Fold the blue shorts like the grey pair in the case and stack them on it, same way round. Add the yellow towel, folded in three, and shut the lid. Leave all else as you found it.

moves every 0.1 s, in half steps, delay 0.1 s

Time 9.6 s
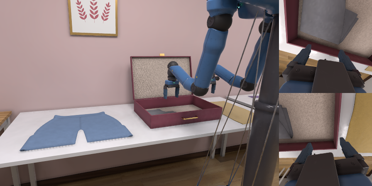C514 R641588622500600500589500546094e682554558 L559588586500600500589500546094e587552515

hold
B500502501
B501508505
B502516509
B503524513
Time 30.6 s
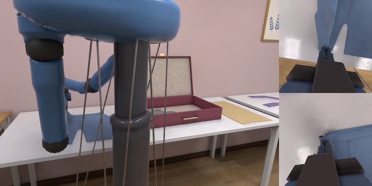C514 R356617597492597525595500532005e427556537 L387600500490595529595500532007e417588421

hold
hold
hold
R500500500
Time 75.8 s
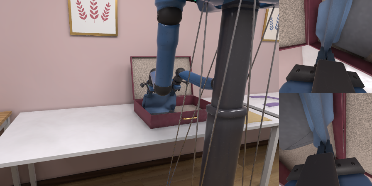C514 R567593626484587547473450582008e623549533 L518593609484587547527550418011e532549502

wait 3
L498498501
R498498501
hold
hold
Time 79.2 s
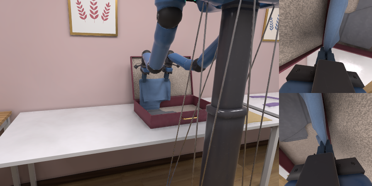C514 R557569654493597524469474592008e602525572 L509569638492597524530525408011e524525546

R506508479 L508510480
R508506474 L509506476
R510504472 L508504472
R510504472 L509504470
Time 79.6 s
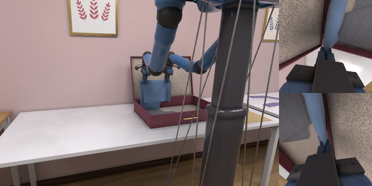C514 R558571650493597525469474592008e604529568 L510571634492597524530526408011e525529542

R510504472 L510504472
R510506473 L508506474
R508508474 L508508474
R508510474 L508510474
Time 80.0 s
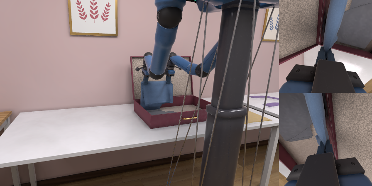C514 R560572644493597525469474592008e606533563 L512572628492597524530526408011e526533537

R507510477 L507510477
R506508481 L506510481
R504506486 L504506486
R503504491 L503504491
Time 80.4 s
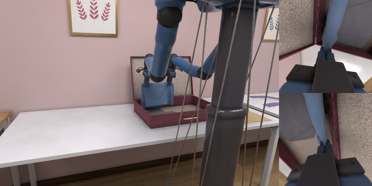C514 R562575639493597525469474592008e608536559 L513575623492597524530526408011e527537532

hold
hold
hold
hold
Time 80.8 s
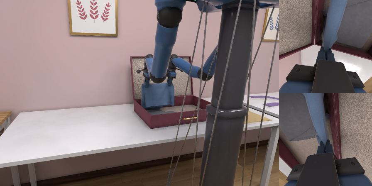C514 R562575638493597525469474592008e609537558 L514576622492597524530525408011e527537531

R500500500 L500500500
R500504500 L500502500
R499508498 L501508497
R501512497 L501512497
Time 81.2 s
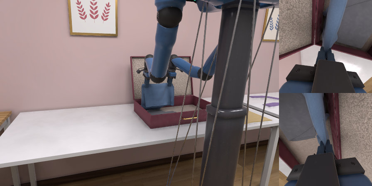C514 R562576638493597525469474592008e609537558 L514576622492597524530525408011e527537531

R501516497 L501516497
R503518495 L501520496
R502522493499500503500 L502522493
R502524493 L503524491502500499500
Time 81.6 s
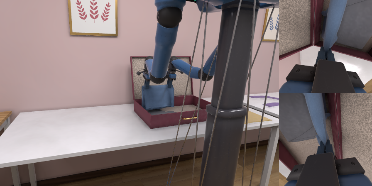C514 R563580638493597525469474592008e609538557 L514580622492597524530525408011e528538530

R503522491 L504524488
R504520486 L504520486
R506518481 L506518481
R509516476 L507516477
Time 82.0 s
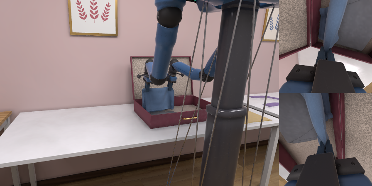C514 R563585636492597524470475592008e611539555 L515585620492597525530526408011e528540526

R508512474 L508512474
R508508472 L510506472
R510506472 L510504472
R511504471 L510504472
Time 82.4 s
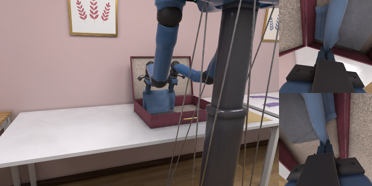C514 R565588630492597524470474592008e613542550 L517588614492597525530526408011e529543521

R510504472 L510504472
R510504472 L508504472
R510506472 L508506472
R510508472 L510508472
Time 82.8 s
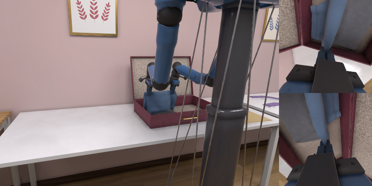C514 R567589624491597524470474592008e616545544 L519589608492596525530526408011e530545515

R508508472 L510510472
R508508474 L508510474
R507510477 L508508479
R506508481 L508508479
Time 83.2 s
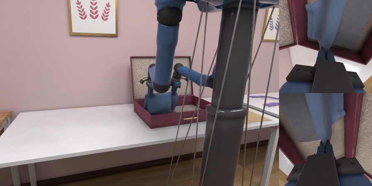C514 R569591618492597524470474592008e619547539 L520591602492596525530526408011e531547509

R505508484 L505506484
R504506488 L504506488
R504502492 L502504493
R503500495 L501502496
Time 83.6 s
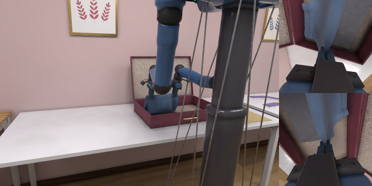C514 R570593615492597524470474592008e621548536 L522593598492597525530526408011e531548505

R501500496
hold
hold
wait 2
R501500497 L501500497
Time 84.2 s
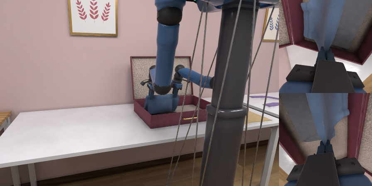C514 R570593614492597524470474592008e622548536 L522593598492597525530526408011e532549504

R503502495 L502502493
R503504491 L503504491
R504506486 L504506486500498500500
R505510484 L504510482
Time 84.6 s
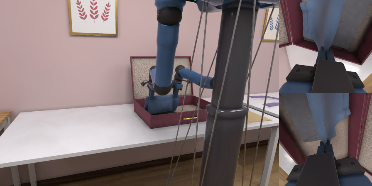C514 R571594612492597524470474592008e622549535 L522594597492597525530526408011e532549503

R506514479 L506514479
R507518477 L507518477
R508520474 L508520474
R508522474 L508520474
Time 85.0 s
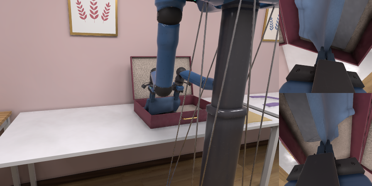C514 R572598608492597524470474592008e625550531 L524598592492597525531526409011e532550499

R507524477 L508522474
R509526476500502500500 L507524477498500501500
R507526477 L507526477
R507526477 L508526479
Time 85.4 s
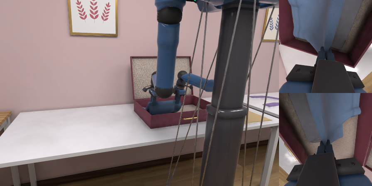C514 R574604603492597525470474592008e628550526 L525603587492597524531526408011e533551493

R506526479 L506528479
R508528480 L506528479
R506530481 L506530479
R504530482 L506530481
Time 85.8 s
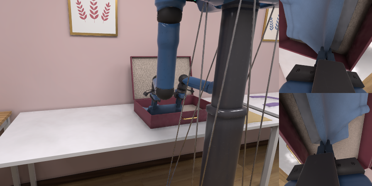C514 R575610598492597525470474592008e631551522 L527610582492597524531525408011e533551488

R505530484 L505530484
R506530485 L506532485
R504530486 L504532486
R504528488 L504528488
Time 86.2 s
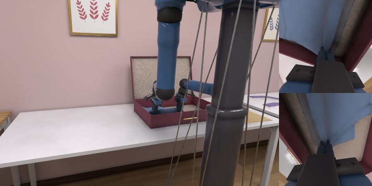C514 R576617595492597525470474592008e633551520 L528617579492597524531526408011e533551485

R505526490 L503524491
R503522491 L501520491
R500516494 L502516493
R501510497 L503512495
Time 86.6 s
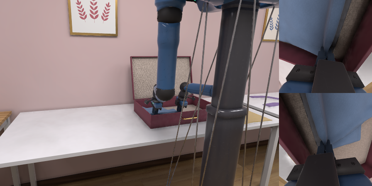C514 R577623593492597525470474592008e633551519 L528622577492597524531526408011e533551484

R500506500 L501506497
L500502500
hold
hold
hold
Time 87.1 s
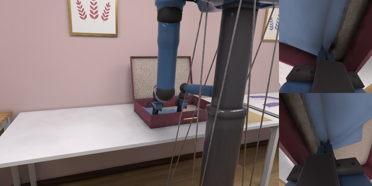C514 R577624593492597525470474592008e633551519 L529624576492597524531526408011e533551484

R501502497 L501502496
R502504493499498498500 L500504494
R501506491497498499500 L500506494
R502508493 L502508493498500501500
R502508493 L502508493
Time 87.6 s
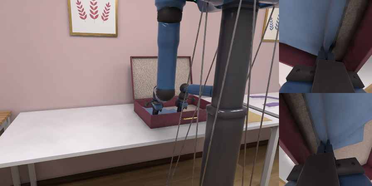C514 R577625592492597524469475592008e634551519 L529625576492597524531526408011e533551483

R502506493497500499532 L500506494499500498528
hold
hold
L499502498498500501500
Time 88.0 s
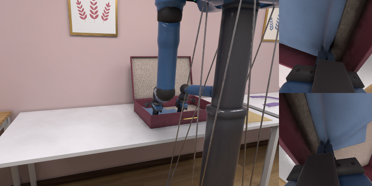C514 R578626591492597523469476592008e634551519 L529626575492597524531525408011e533551483

hold
L501498502
hold
R499494498 L500494500
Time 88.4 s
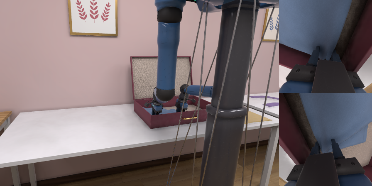C514 R578626590493597523469476592040e634551519 L529626574492597523531524408039e533551483

R501488496500500500503 L501488497498500501503
R502480493497500499500 L502480493497500499500
R503472491496500499506 L503472491497500499506
R502466493495500497500 L503466491495500497500
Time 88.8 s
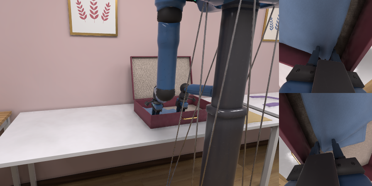C514 R578623590493597522469477592043e634551518 L529623574492597522531523408039e533551482

R503462495495500497503 L502460493493500498510
R501458496493500498500 L501458496493500498500
R501458497493500498504 L501458497493500498503
R501458497493500498500 L501458497493500498500
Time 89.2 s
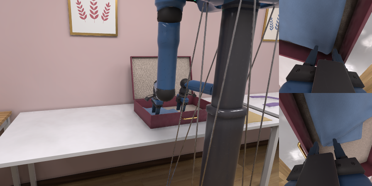C514 R578615588494598518469481593049e634551518 L530615572494598518531519407049e533551482

R501458497493500498503 L501458497493500498504
R499458498493500498500 L502458499493500498500
R499460498492500496503 L500460500493500498500
R502464499494500496500 L499464498493500498500
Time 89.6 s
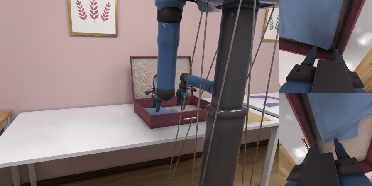C514 R578606588495599513469486594056e633551519 L530605572495599513531514406056e533551484

R502468499495500497500 L499468498495500497503
R500476500496500499500 L502476499496500499500
R499486498 L502486499
hold
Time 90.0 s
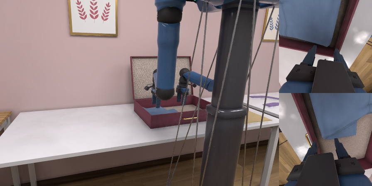C514 R579599588497600509468491594059e631551522 L530599571497600509531510406059e533551487

L499498498499500498500
R500500500
L500500500
hold
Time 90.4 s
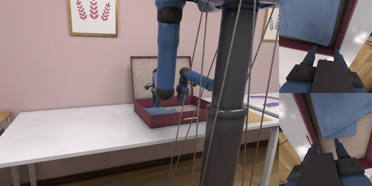C514 R579598587497600509468491594059e631551522 L530598571497600508532509406059e533551487

hold
B500498500
B500494500
B500488500
B500481500
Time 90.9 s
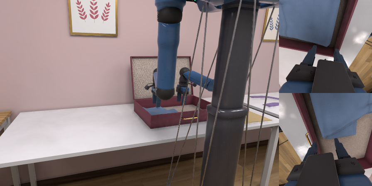C514 R579598588498600509468491594059e632551522 L531598571497600509532509406059e534551488

B500475500
B500470500
B500464499
B500459499
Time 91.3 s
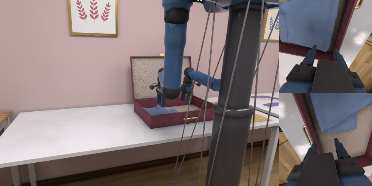C514 R589598591497600509468491594059e642551526 L541598575497600509531509406059e544551491

B501454500
B501450500
B500447500
B500445500
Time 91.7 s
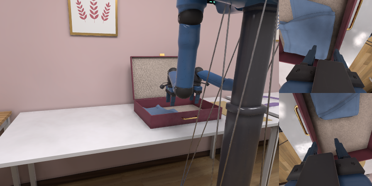C514 R608598598498600509469491595059e661551532 L560598581497600509531509405059e563551498

B500443500
B500441499
B500440499
B501440500
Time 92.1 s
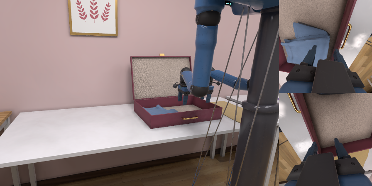C514 R633598606497600509469491595059e685551540 L584598590497600509531509405059e587551506

B500441500
B500442500
B500444500
B501447500
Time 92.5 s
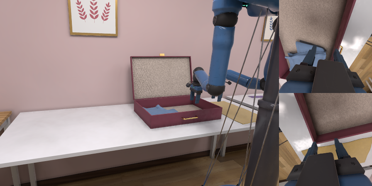C514 R658598614497600509469491595059e710551548 L610598598497600508531509405059e612551514

B500451499
B500454499
B500459500
B500464500
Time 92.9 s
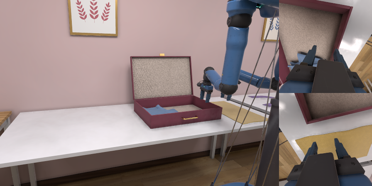C514 R680598621497600509469491595059e732551555 L631598605497600508531509405059e633551521

B500469500
B500475500
B500481500
B500487500
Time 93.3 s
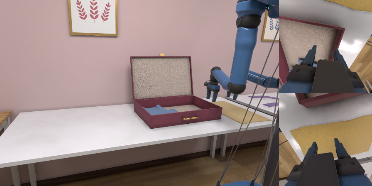C514 R693598626497600509469491595059e745551560 L645598610497600508531509405059e646551526

B500494500
hold
B500499500
B500498500
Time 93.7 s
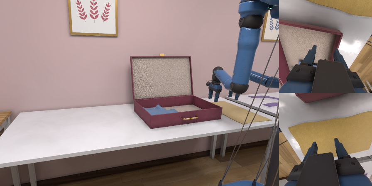C514 R696598627497600509469491595059e748551561 L648598611497600508531509405059e650551527

B500497500
B500496500
B500495500
B500495500
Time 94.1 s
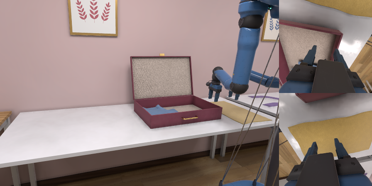C514 R697598627497600509469491595059e749551561 L648598611497600509531509405059e651551527

B501494500
B501493500
B500492500
B499492500
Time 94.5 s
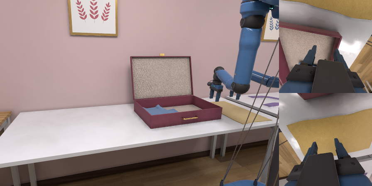C514 R700598628497600509469491595059e752551562 L651598612497600509531509405059e653551528

B500491500
B500491500
B500491500
B500490500
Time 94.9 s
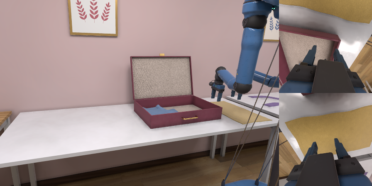C514 R704598629497600509469491595059e756551563 L655598613497600509531509405059e657551529

B500489500
B500490500
B500490500
B500489500
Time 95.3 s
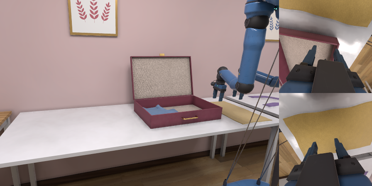C514 R708598631497600509469491595059e760551565 L659598615497600508531509405059e661551531

B500489500
B500490499
B500490499
B500490500
